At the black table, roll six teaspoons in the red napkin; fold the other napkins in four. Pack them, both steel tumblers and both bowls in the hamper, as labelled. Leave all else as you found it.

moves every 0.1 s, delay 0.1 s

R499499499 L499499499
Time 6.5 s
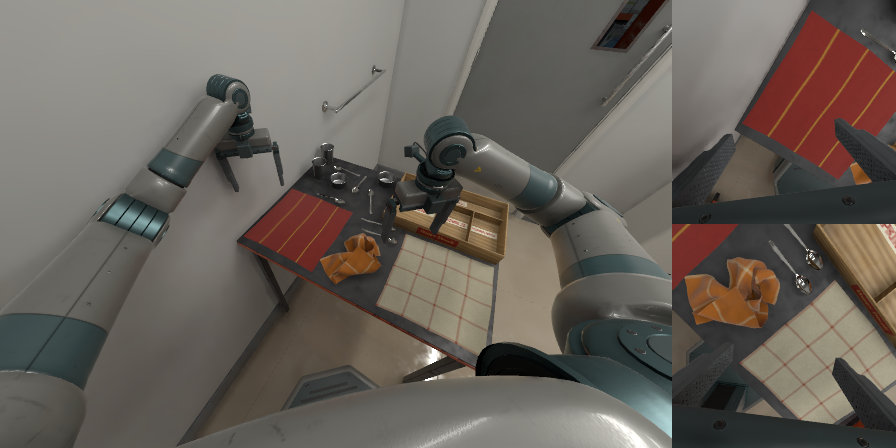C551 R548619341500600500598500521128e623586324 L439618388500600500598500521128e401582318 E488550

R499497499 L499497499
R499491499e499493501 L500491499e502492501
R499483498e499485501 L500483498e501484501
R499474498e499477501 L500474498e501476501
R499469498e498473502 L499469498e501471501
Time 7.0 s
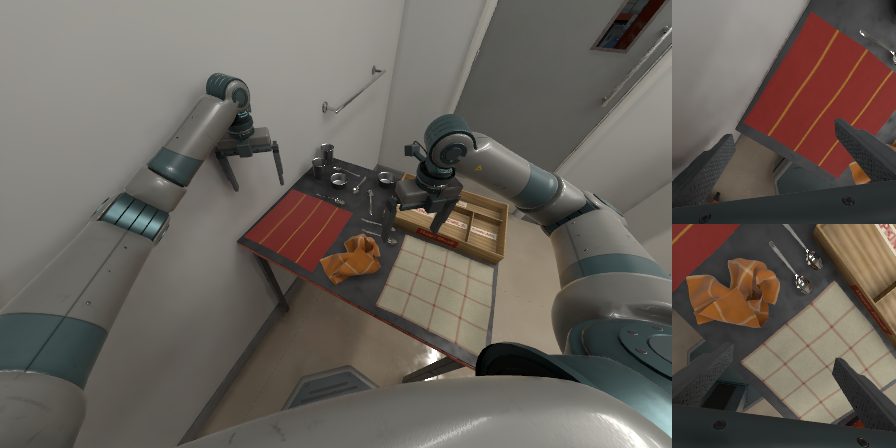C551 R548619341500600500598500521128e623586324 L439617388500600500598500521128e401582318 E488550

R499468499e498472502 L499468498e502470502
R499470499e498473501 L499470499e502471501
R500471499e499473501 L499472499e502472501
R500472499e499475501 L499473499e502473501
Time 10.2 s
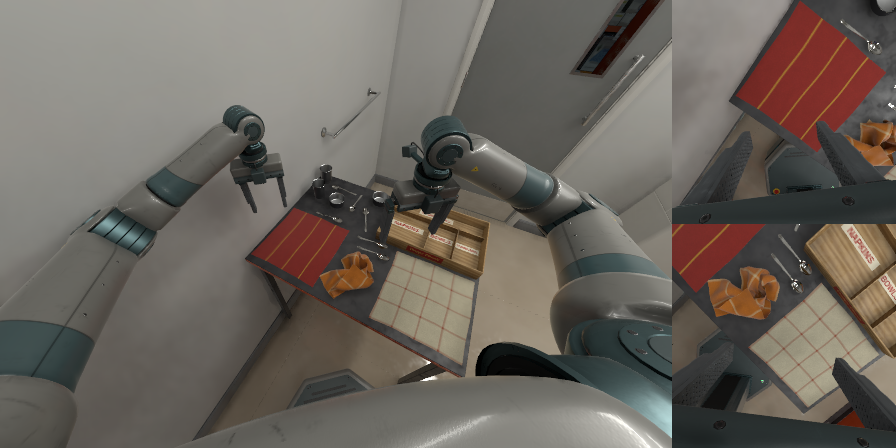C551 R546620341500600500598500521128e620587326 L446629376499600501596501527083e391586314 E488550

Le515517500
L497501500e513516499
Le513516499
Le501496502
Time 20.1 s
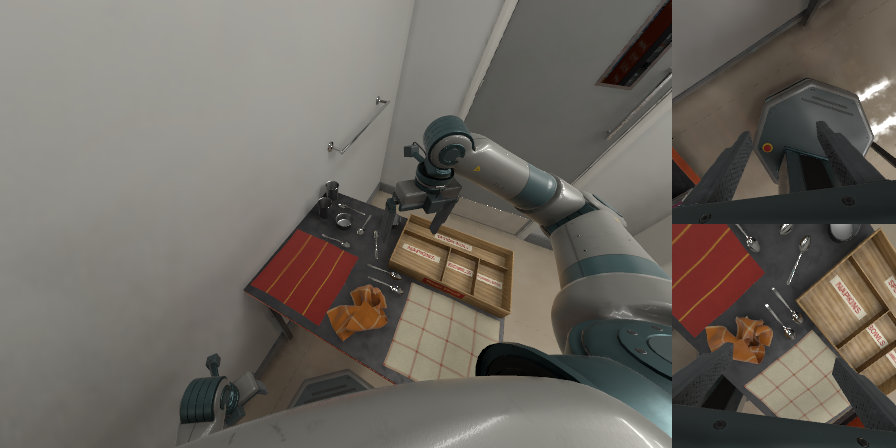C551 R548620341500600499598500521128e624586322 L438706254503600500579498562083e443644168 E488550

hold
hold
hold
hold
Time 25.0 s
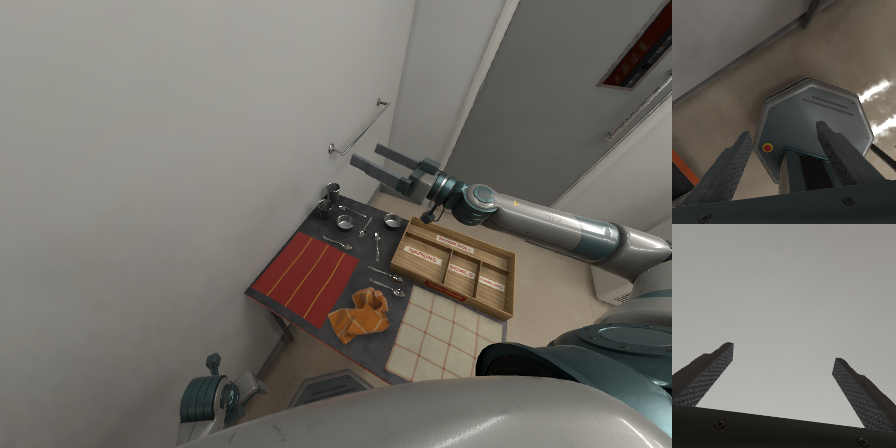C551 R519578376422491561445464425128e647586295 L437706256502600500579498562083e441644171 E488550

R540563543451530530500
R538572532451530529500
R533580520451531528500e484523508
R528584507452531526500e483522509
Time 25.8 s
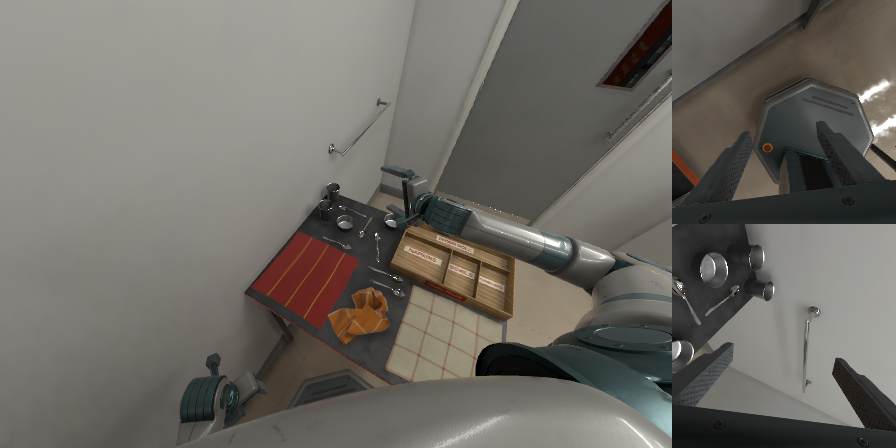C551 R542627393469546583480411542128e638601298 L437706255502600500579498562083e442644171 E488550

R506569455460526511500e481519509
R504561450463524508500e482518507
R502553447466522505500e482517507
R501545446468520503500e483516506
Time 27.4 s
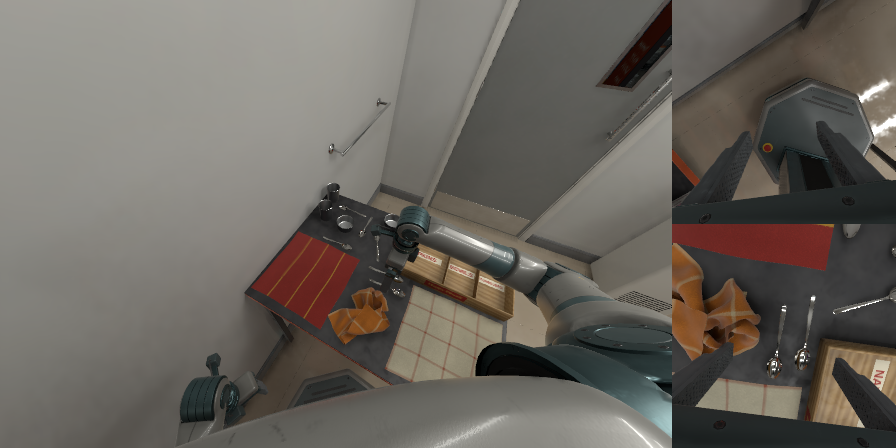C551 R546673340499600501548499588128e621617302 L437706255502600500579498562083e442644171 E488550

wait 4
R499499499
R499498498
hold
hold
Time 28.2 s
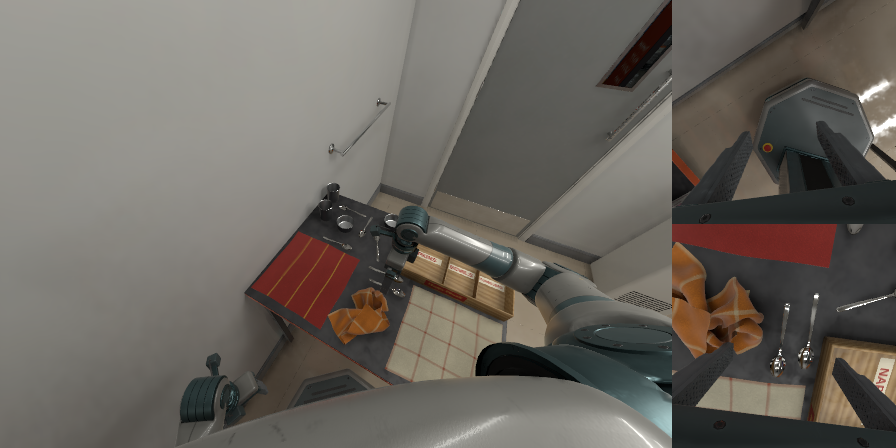C551 R546673339500600500549500587128e621618302 L437706255502600500579498562083e442644171 E488550

hold
R499504499500500500474
R499510498500500500460
R499515498500500500465
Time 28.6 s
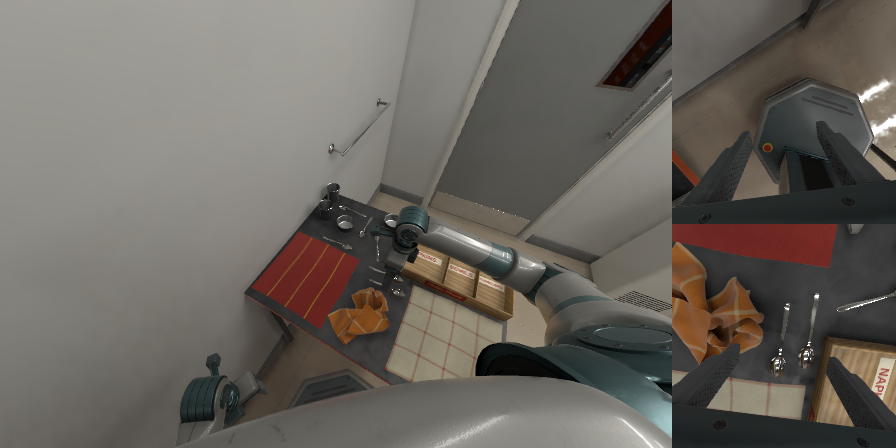C551 R546673339500600500549500587096e621618302 L437706255502600500579498562083e442644171 E488550

R500516498500501500463
R500516498
R500515497501501500474
R499515498
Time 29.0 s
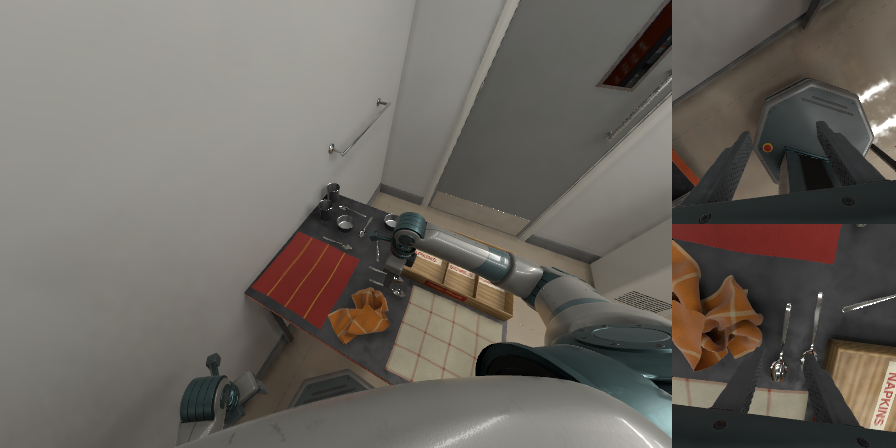C551 R546679339500600499549501587037e621619301 L437706255502600500579498562083e442644171 E488550

R500516498
R500520498
R500524498
R499527499
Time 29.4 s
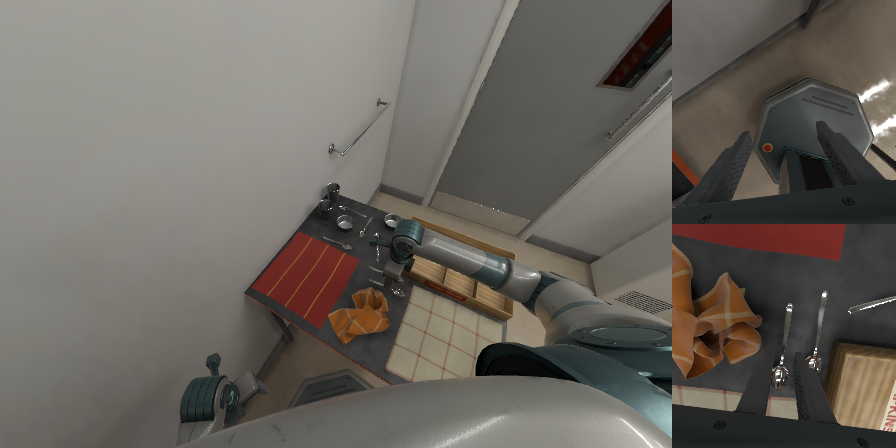C551 R546685339500600500550500587024e621621299 L437706255502600500579498562083e442644171 E488550

R499527499
R500521499
R499514499
R500508499
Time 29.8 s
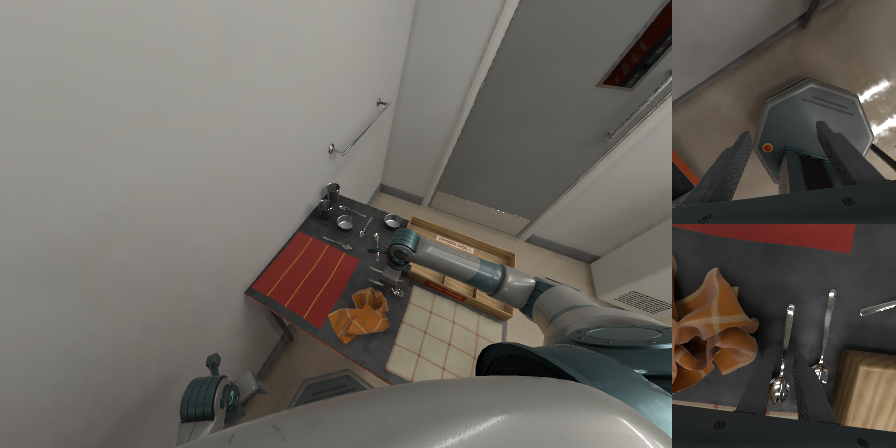C551 R546694338500600500550500587024e619624296 L437706255502600500579498562083e442644171 E488550

R499505499500500500500
hold
hold
hold
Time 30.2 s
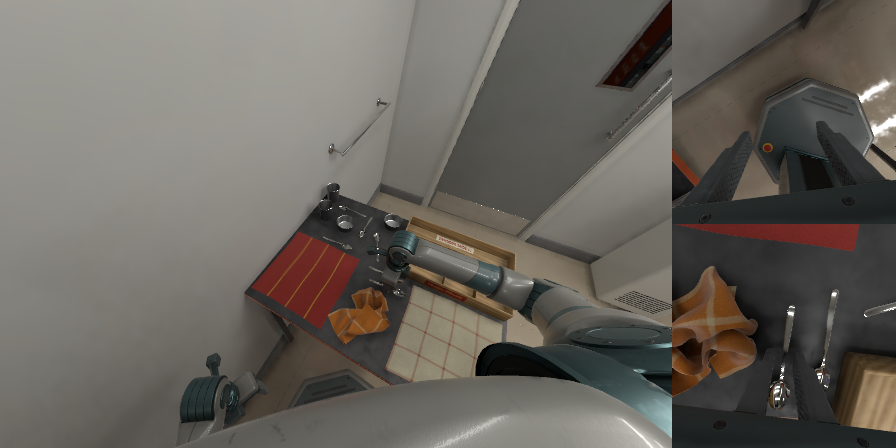C551 R546696338500600500550500587024e619624296 L437706255502600500579498562083e442644171 E488550

R500499500500500500488
hold
hold
hold
R499499499500500500488
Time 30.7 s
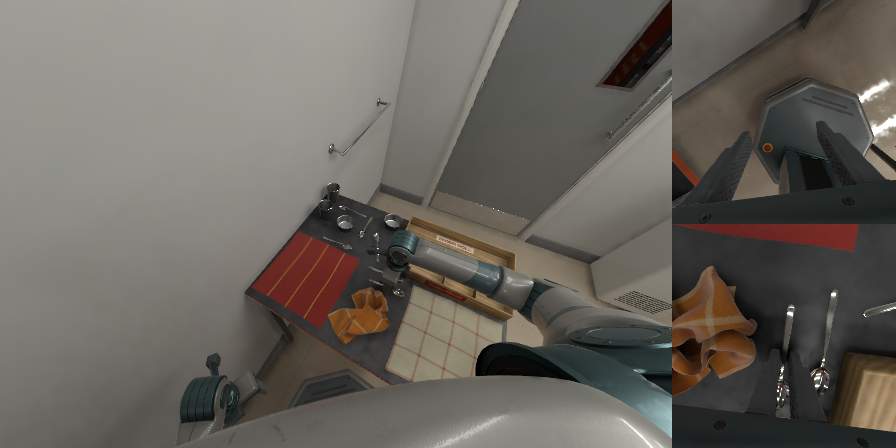C551 R546696339500600500550500587012e619624296 L437706255502600500579498562083e442644171 E488550

hold
hold
hold
R500499499
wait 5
R497488500
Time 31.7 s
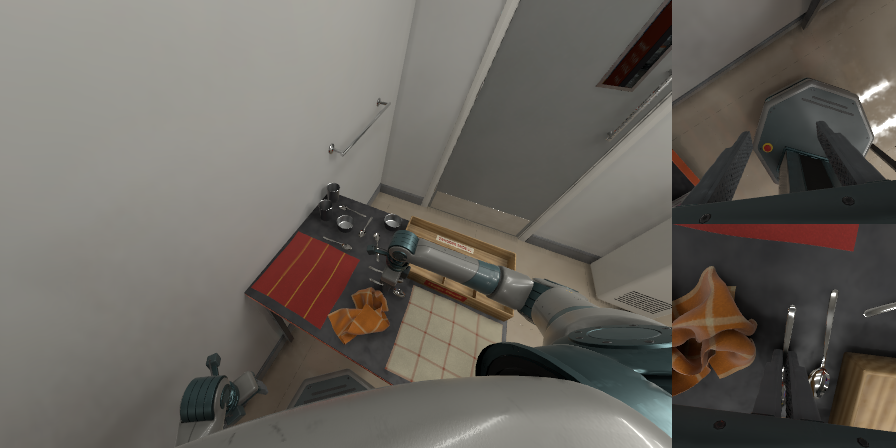C551 R546696339500600500550500587005e619624296 L437706255502600500579498562083e442644171 E488550

R495476502
R492466503
R490464504
R480470507
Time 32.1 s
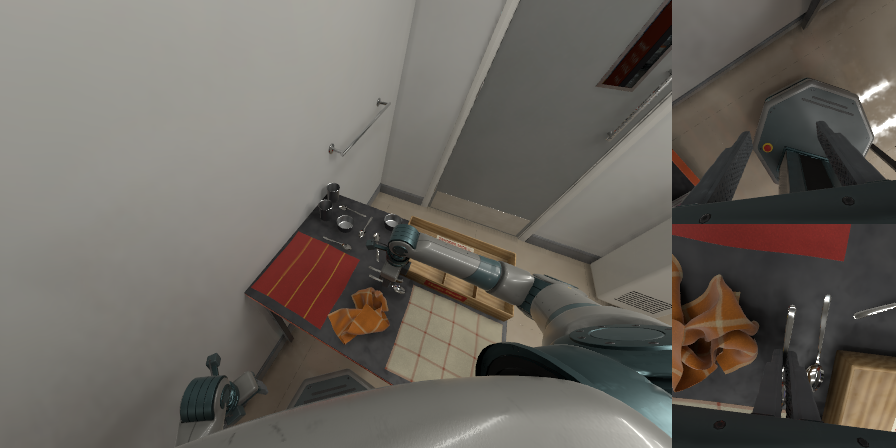C551 R544689339500600500550500587006e619623298 L437706255502600500579498562083e442644171 E488550

R469476511
R460482513
R457485515
R453491516e456507527
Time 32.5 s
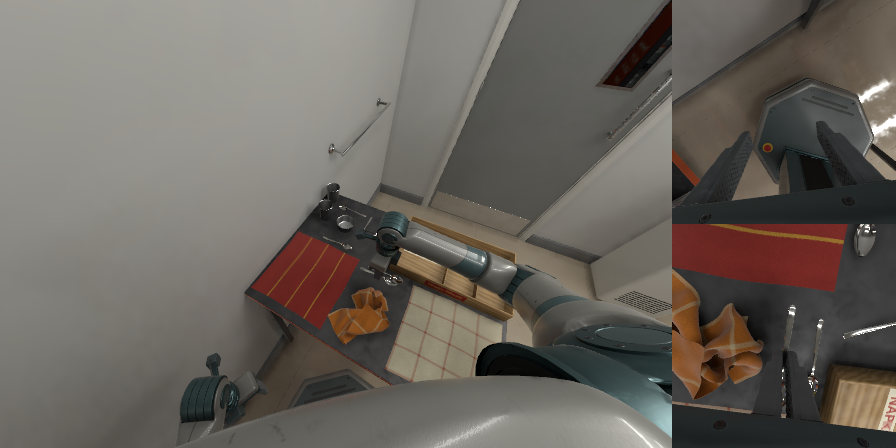C551 R534681343500600500550501587005e611624305 L437706255502600500579498562083e442644171 E488550

R450497517e457500532
R448502517501500500500e455498532
R447504518
R446504518501499500500
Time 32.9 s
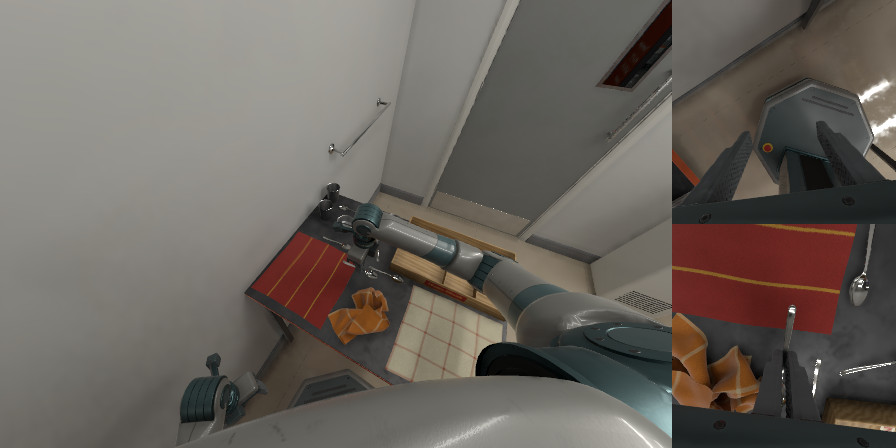C551 R518680349500600500550500587005e597625315 L437706255502600500579498562083e442644171 E488550

R446504518
R447504518
R448505517
R455510516
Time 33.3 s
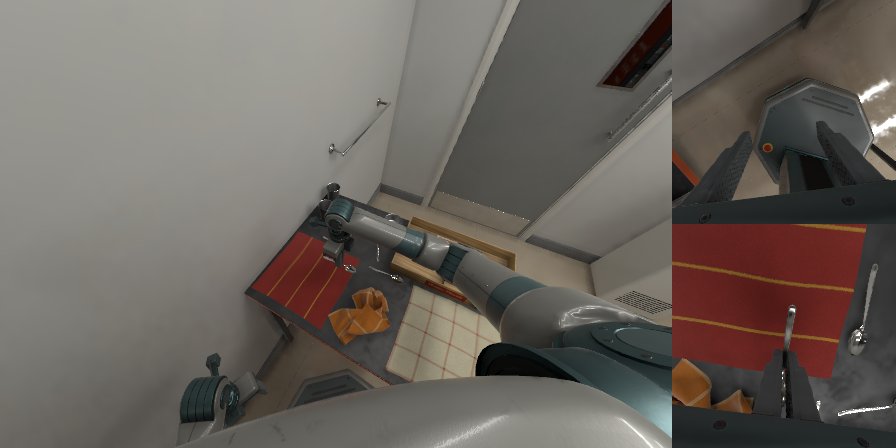C551 R500682355501600500549500587005e579626322 L437706255502600500579498562083e442644171 E488550

R463515513
R469519512
R472520510
R481519507
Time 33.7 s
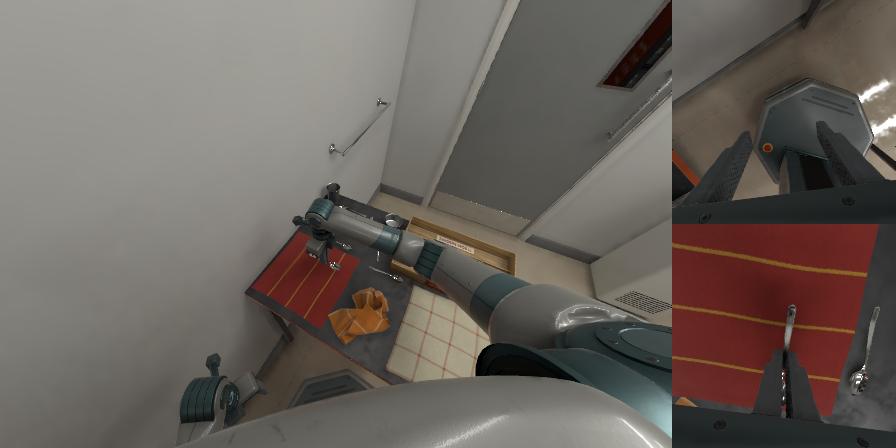C551 R488687360501600500549500587005e565626325 L437706255502600500579498562083e442644171 E488550

R490516503
R497514501
R501513499
R501509499
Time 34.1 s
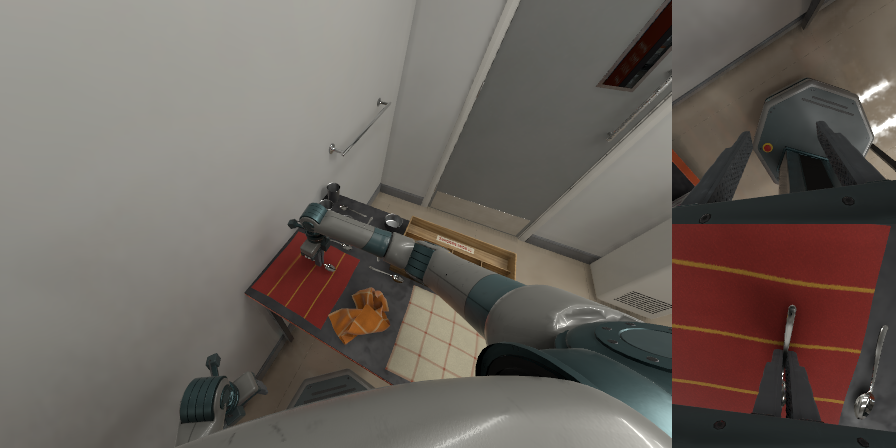C551 R484693362501600500549500587005e559627324 L437706255502600500579498562083e442644171 E488550

R501505499
hold
hold
hold
hold
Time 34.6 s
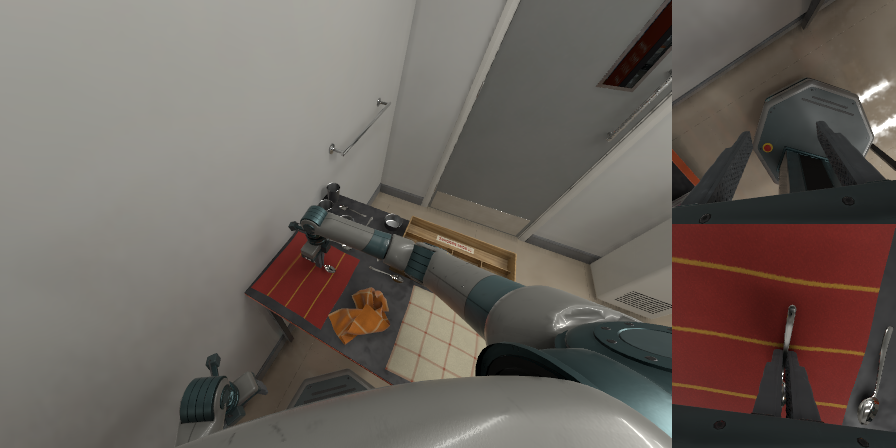C551 R484695362500600500549500587005e559628323 L437706255502600500579498562083e442644171 E488550

hold
hold
R501499500
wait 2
R501499499500499500510
R501499499500499500504
hold
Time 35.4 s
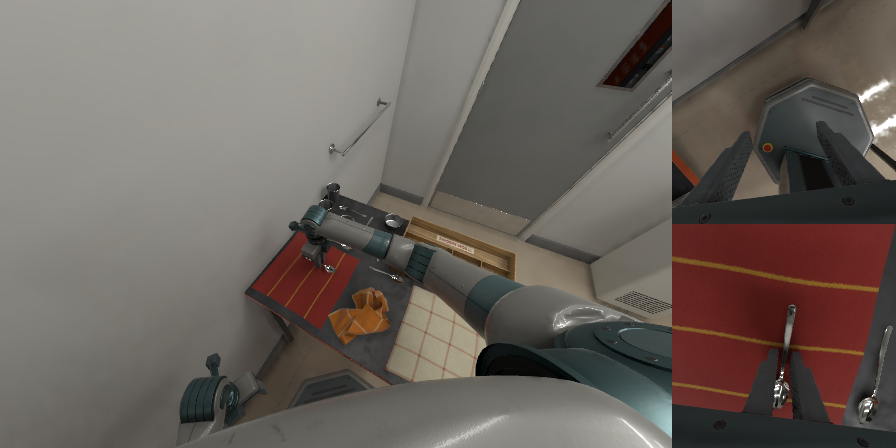C551 R484695362500600500549500587015e559628323 L437706255502600500579498562083e442644171 E488550

hold
R500494499500500500507
R500484499
R503476504500500500508
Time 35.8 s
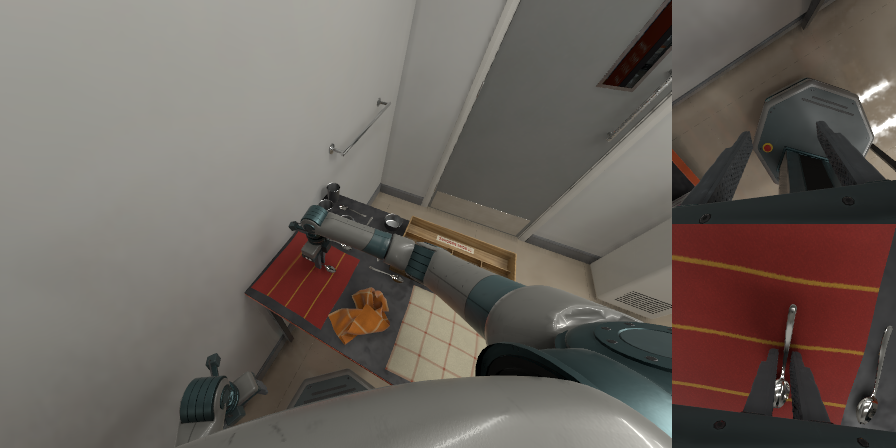C551 R484694362500600500548500588016e559627323 L437706255502600500579498562083e442644171 E488550

R508472512
R514476522
R519484530
R522493534
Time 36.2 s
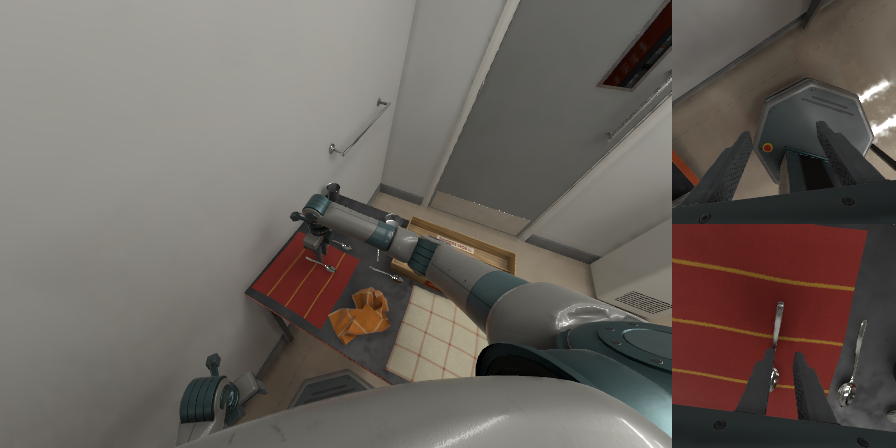C551 R487686367500600500548500588024e561624327 L437706255502600500579498562083e442644171 E488550

R524498536500499500500
R524499537
R525499536
R522504534
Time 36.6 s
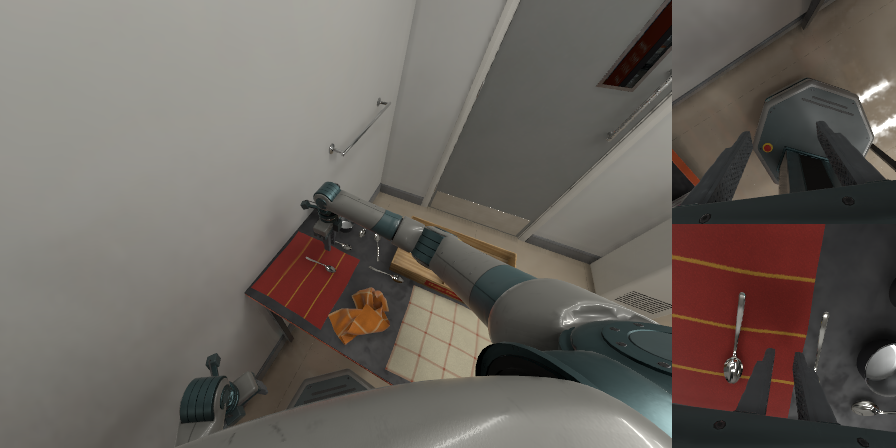C551 R494686379501600500547500588024e564620330 L437706255502600500579498562083e442644171 E488550

R519513528
R513520519
R508519510
R503516503
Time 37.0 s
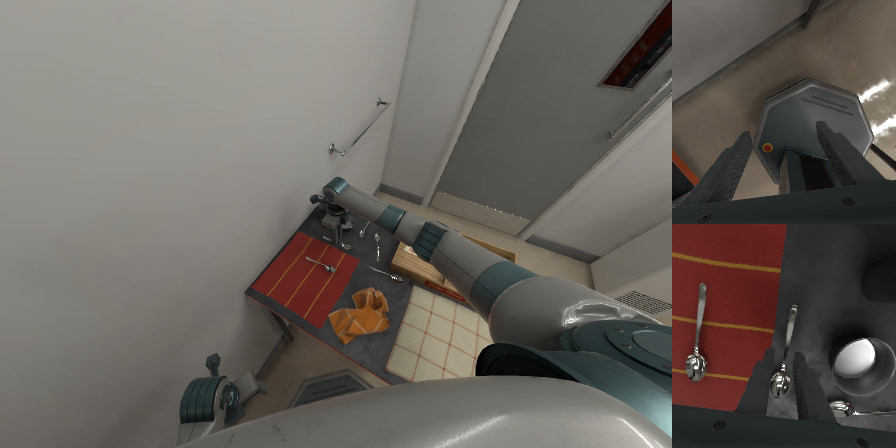C551 R500690388500600499547500588024e564617332 L437706255502600500579498562083e442644171 E488550

R501514500
R500511499
R500507499
hold
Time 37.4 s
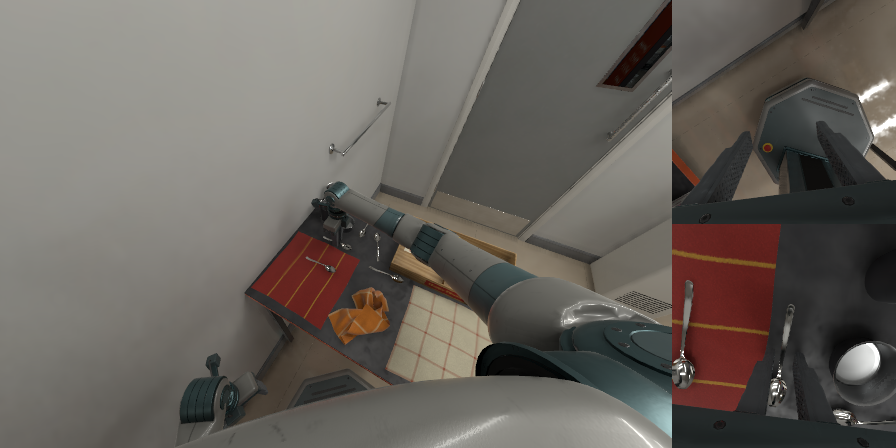C551 R501695389501600500547500588024e563618332 L437706255502600500579498562083e442644171 E488550

hold
hold
R500499498500499500488
R500499498500500500476
R499499497
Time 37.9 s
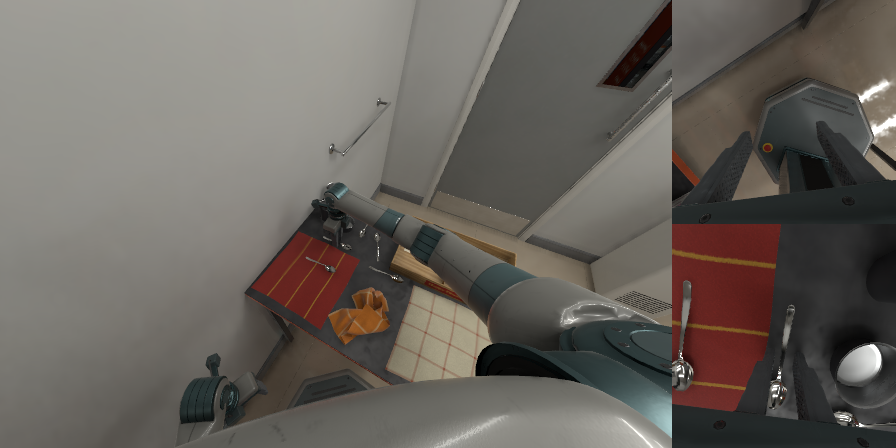C551 R501695388500600500547500588014e563619331 L437706255502600500579498562083e442644171 E488550

hold
hold
hold
hold
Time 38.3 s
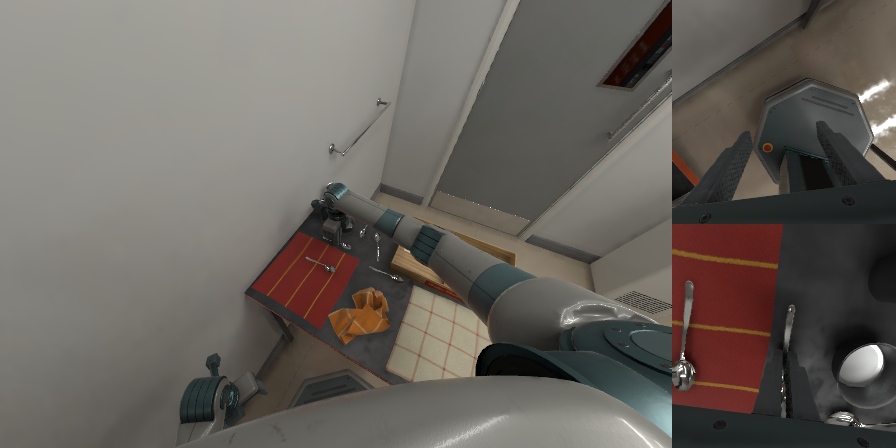C551 R501695388500600500547500588005e563619331 L437706255502600500579498562083e442644171 E488550

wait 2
R499490497
R498481496
R497473495
R496473492
R489480482
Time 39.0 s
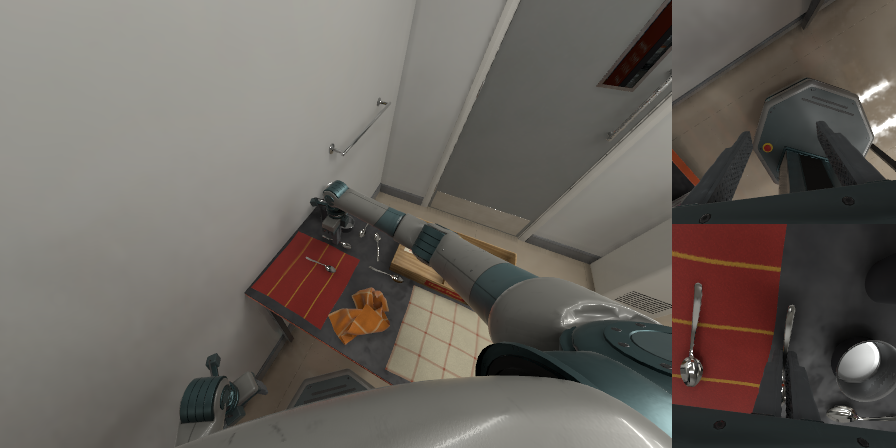C551 R500691387500600500547500588005e564618332 L437706255502600500579498562083e442644171 E488550

R482488471
R476495461
R474497458500501500500e494511491
R473498457
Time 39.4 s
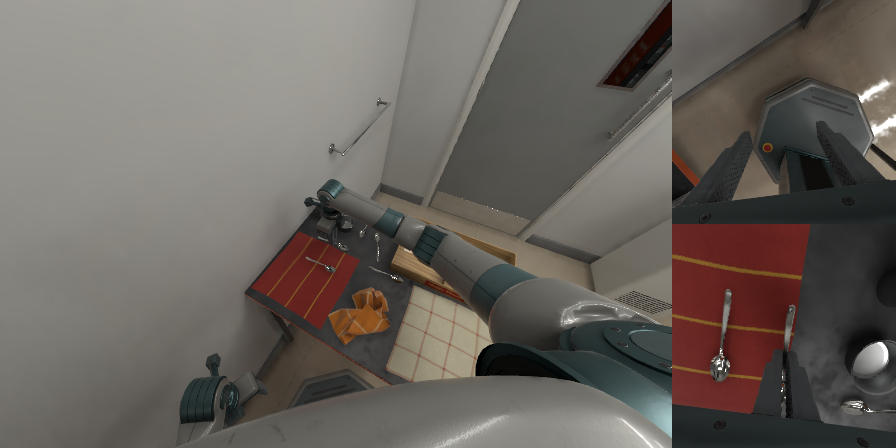C551 R495686379500600500547500588005e564620330 L437706255502600500579498562083e442644171 E488550

R474499458
R478506464
R485513473
R491516484
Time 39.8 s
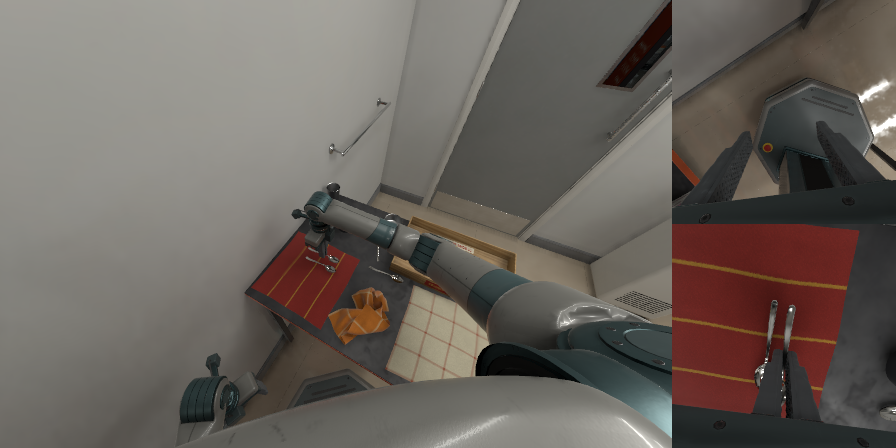C551 R486686366500600501548499588005e561624327 L437706255502600500579498562083e442644171 E488550

R496514492
R499510498
R501509499
hold
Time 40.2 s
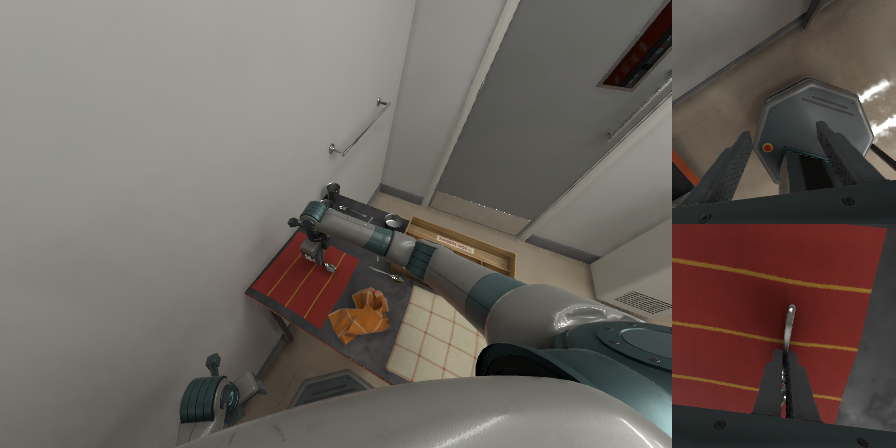C551 R484691362501600500548500588005e560626325 L437706255502600500579498562083e442644171 E488550

hold
hold
hold
R500500499500500500510
R500499499500500500503
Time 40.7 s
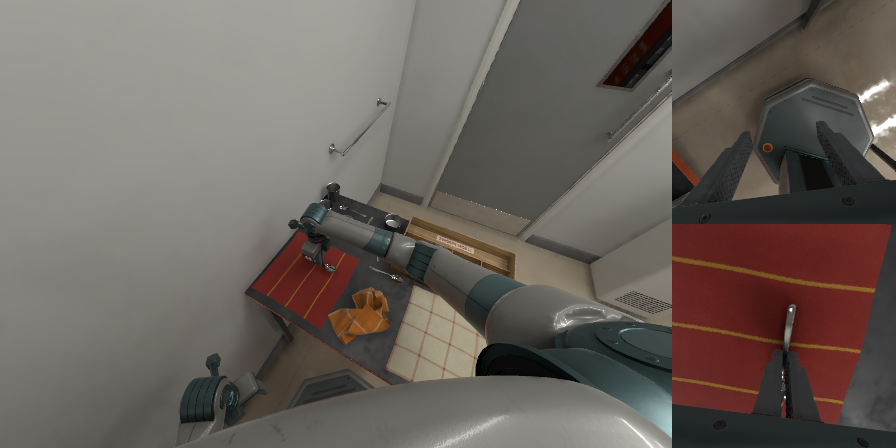C551 R484693362500600500548500588005e560627324 L437706255502600500579498562083e442644171 E488550

R500499499500500500505
hold
R501499500
hold
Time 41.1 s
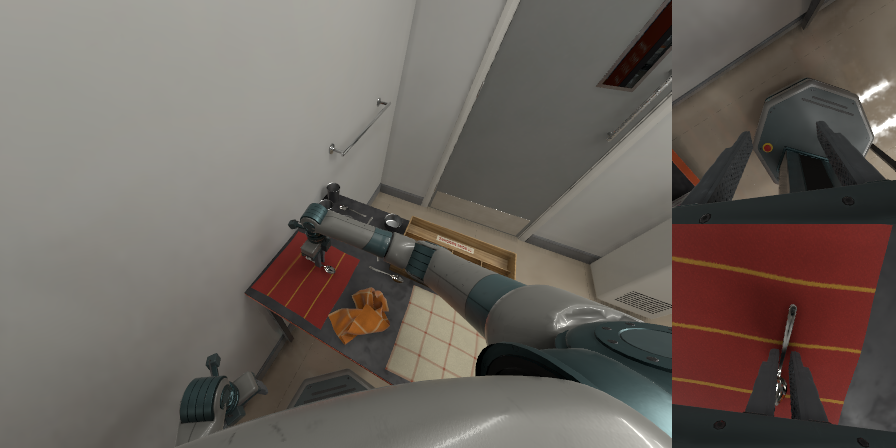C551 R484693362500600500548500588014e560627324 L437706255502600500579498562083e442644171 E488550

hold
hold
R500494499
R500485499
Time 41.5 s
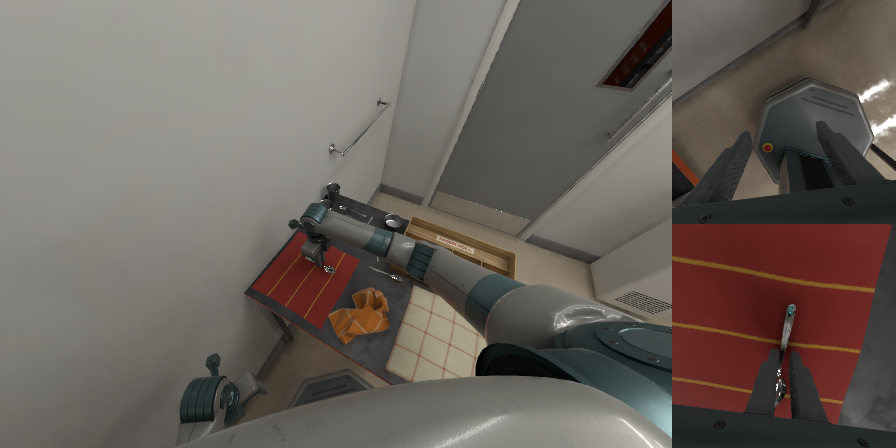C551 R484693362500600500548500588014e560627324 L437706255502600500579498562083e442644171 E488550

R509477499500500500506
R526473498
R543477496
R552485493
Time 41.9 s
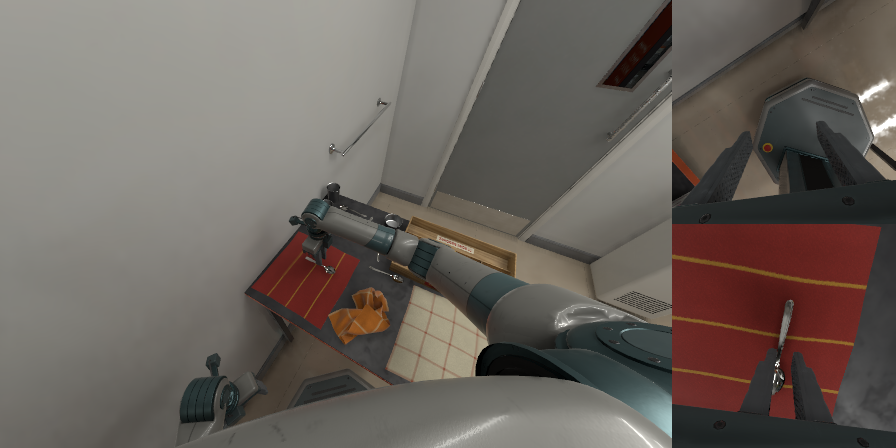C551 R487687362500600500548500588020e563626325 L438706255503600500579498562083e442644171 E488550

R555493491
R555497490
R555498490
R555498490
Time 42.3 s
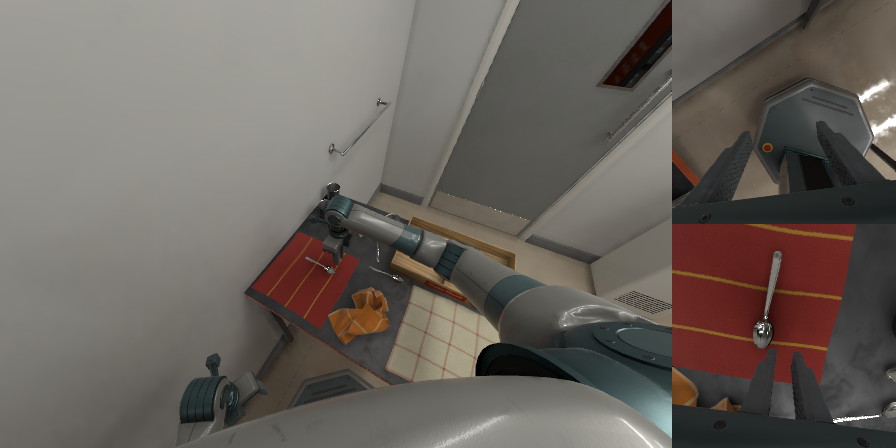C551 R504683360500600500548500588020e580625323 L437706255502600500579498562083e442644171 E488550

R555498491
R555498491
R554498491
R554498491
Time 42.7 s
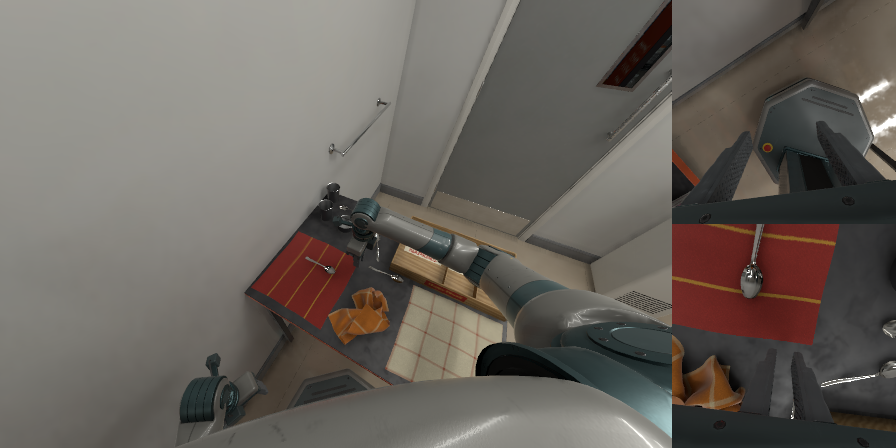C551 R523683357500600500548500588020e597623317 L437706255502600500579498562083e442644171 E488550

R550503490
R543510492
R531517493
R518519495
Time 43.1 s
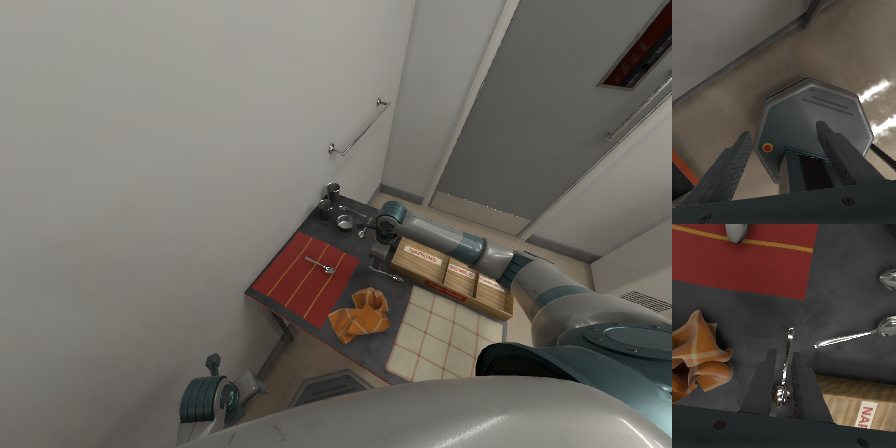C551 R540684354500600500548500588020e612619310 L437706255502600500579498562083e442644171 E488550

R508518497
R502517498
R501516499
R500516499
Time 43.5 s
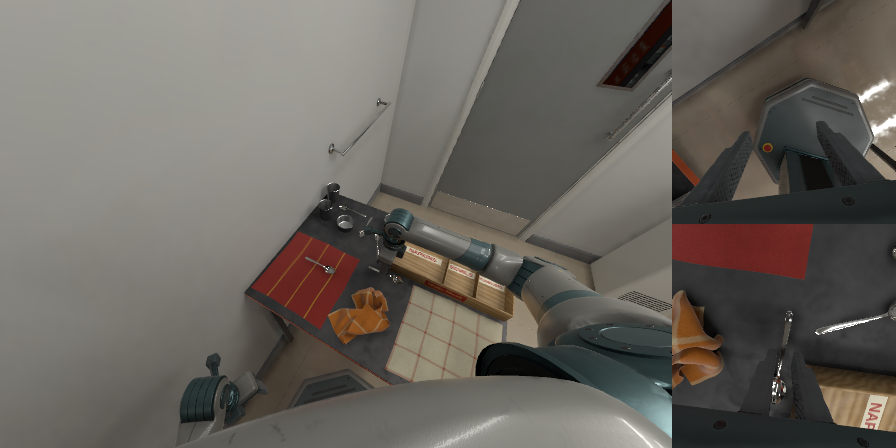C551 R544690353500600500548500588020e615619307 L437706255502600500579498562083e442644171 E488550

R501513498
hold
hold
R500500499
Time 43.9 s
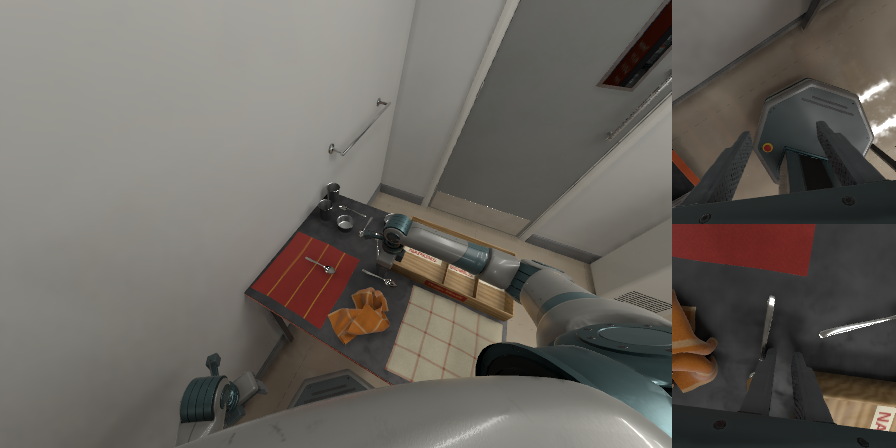C551 R545695353500600500548500588020e614621306 L437706255502600500579498562083e442644171 E488550

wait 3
R499494500
R499488500
R498483500
R497483499500501500503
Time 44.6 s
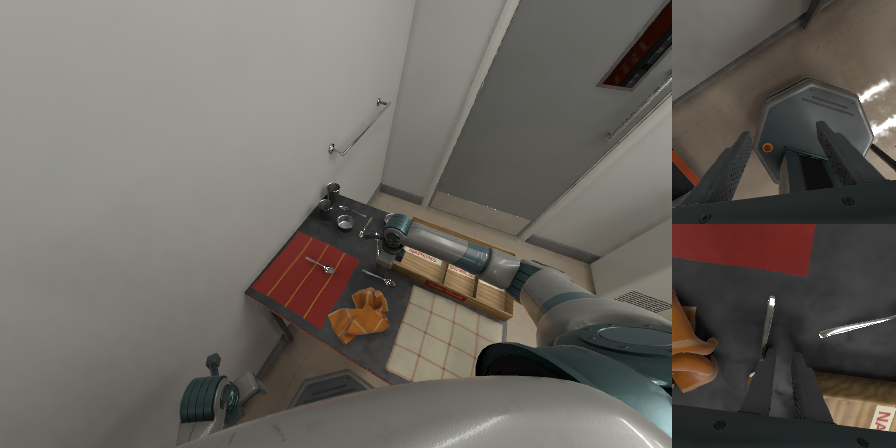C551 R545694353500600500548500588020e615620306 L437706255502600500579498562083e442644171 E488550

R494488494
R492493489500502500506
R489497485
R488499485500502500500
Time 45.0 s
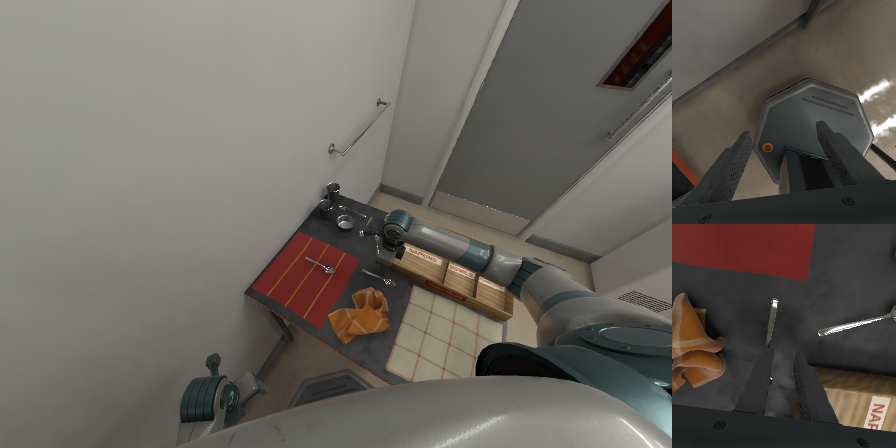C551 R543690352500600500549500587026e615620307 L437706255502600500579498562083e442644171 E488550

R491500489
hold
R499503497
R500506499
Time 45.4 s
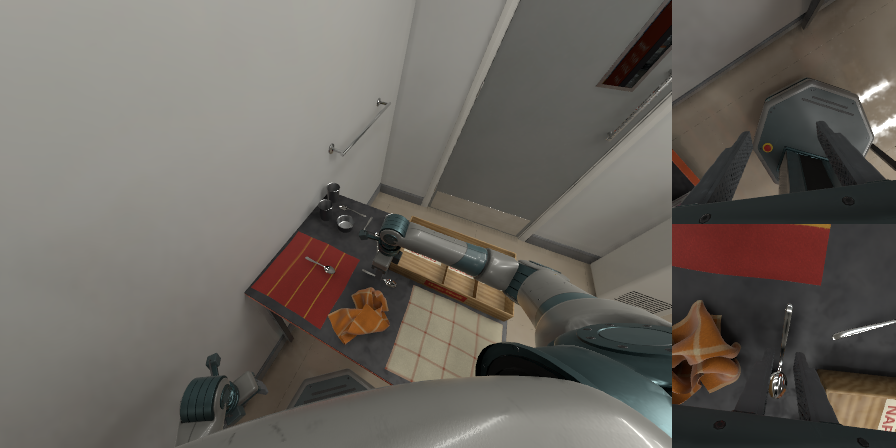C551 R540690348500600500551500586026e613621306 L437706255502600500579498562083e442644171 E488550

R500509499
R500509499
R499509499
R499509499
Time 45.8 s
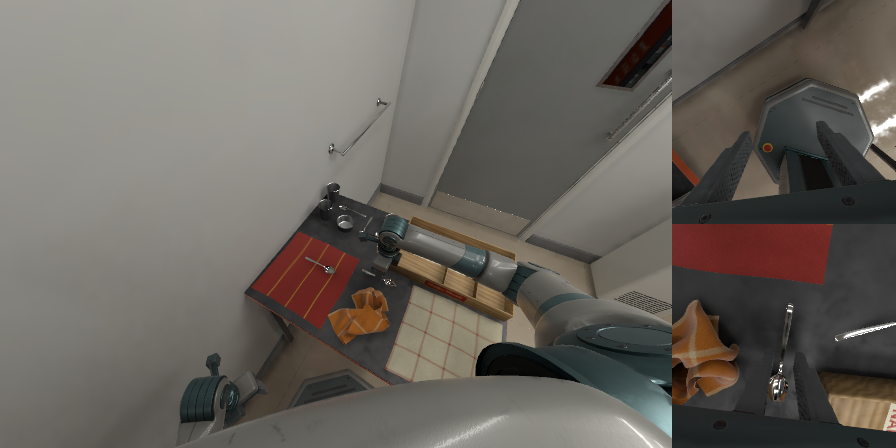C551 R540693348500600500551500586026e613622305 L437706255502600500579498562083e442644171 E488550

hold
R500503499
hold
hold
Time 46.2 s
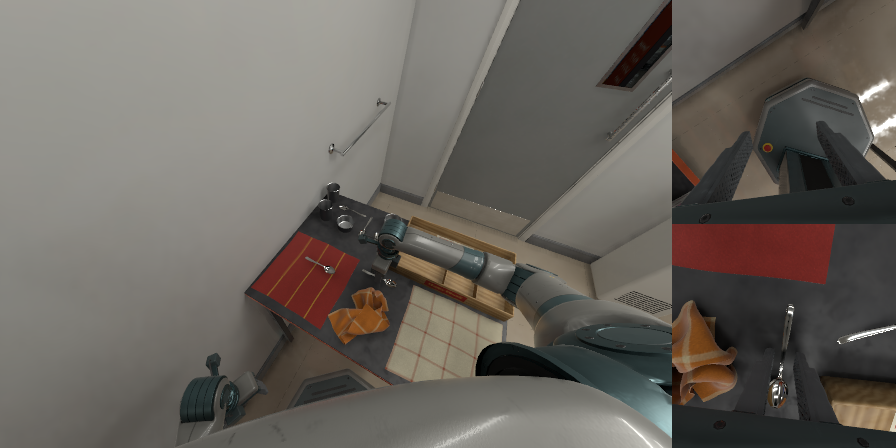C551 R540695348500600500551500586026e613623305 L437706255502600500579498562083e442644171 E488550

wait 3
R499499499
hold
hold
R499499499500500500487
hold
hold
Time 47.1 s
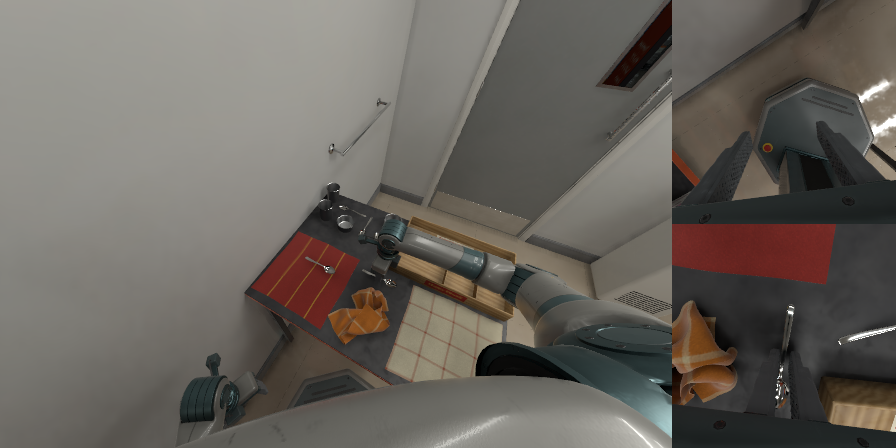C551 R540695348500600500551500586013e612623305 L437706255502600500579498562083e442644171 E488550

hold
R499499499500500500487
hold
hold
hold
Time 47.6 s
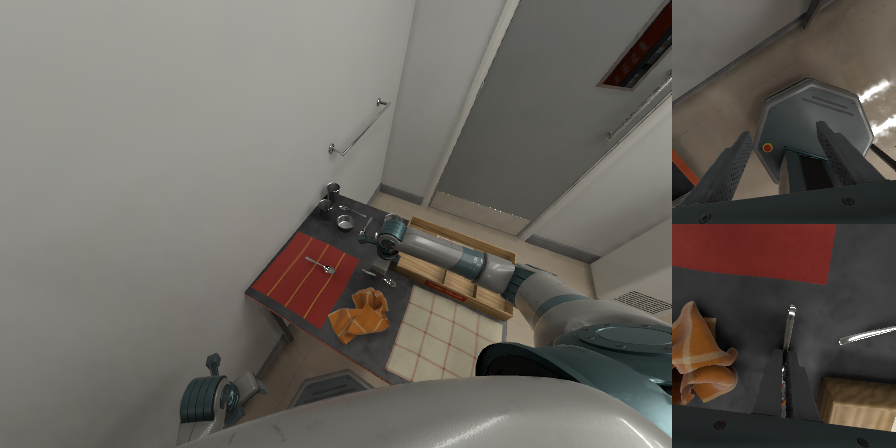C551 R540695348500600500551500586006e612623305 L437706255502600500579498562083e442644171 E488550

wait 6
R499493499
R498485500
R496476501
R493471501
R488472502
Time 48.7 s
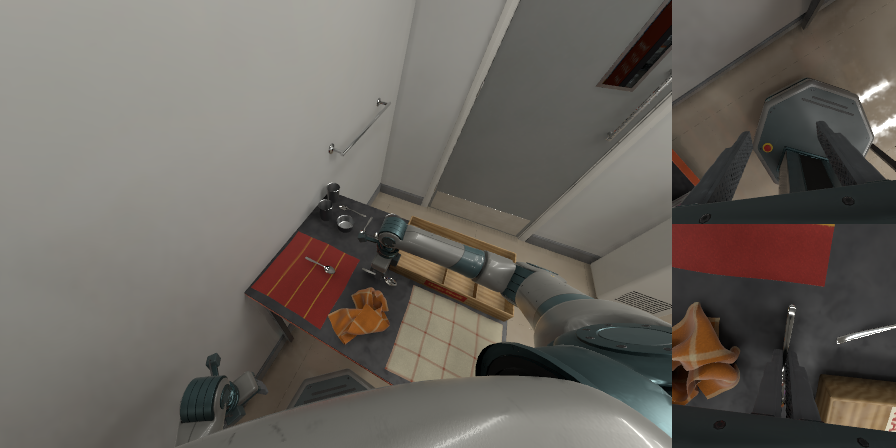C551 R539692348500600500551500586006e612622306 L437706255502600500579498562083e442644171 E488550

R482477503
R472483505500500500500
R462488507
R453491510
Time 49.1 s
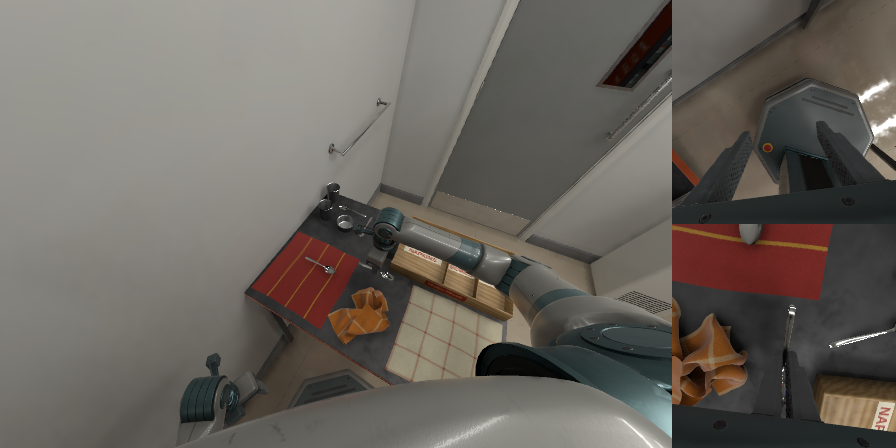C551 R534684349500600500551500586006e609622310 L437706255502600500579498562083e442644171 E488550

R447494512
R444496513
R443499513501499500500
R443500513
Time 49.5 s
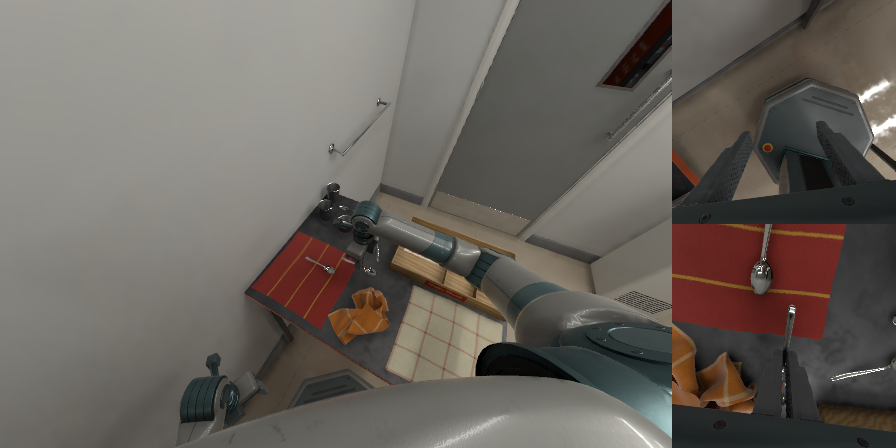C551 R518682353500600499551500586005e593625317 L437706255502600500579498562083e442644171 E488550

R444501513
R448501512501499500500
R452501512
R458502509
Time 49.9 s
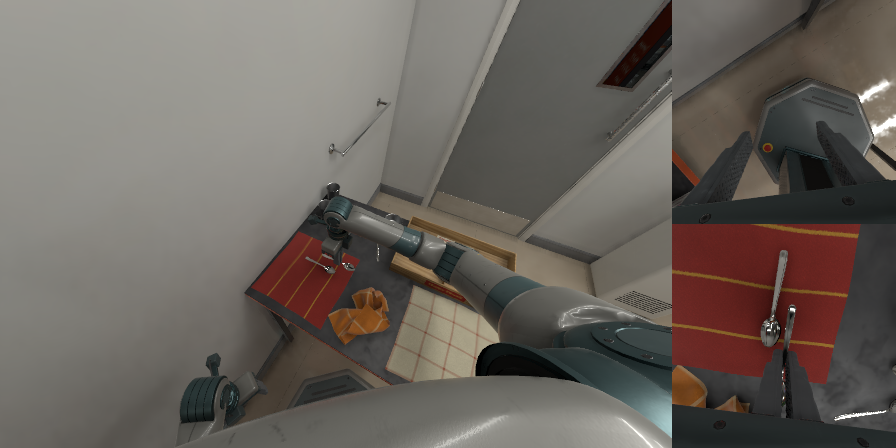C551 R499682358501600500550500587005e575626323 L437706255502600500579498562083e442644171 E488550

R464504508500499501500
R474508506
R483512504
R491516502
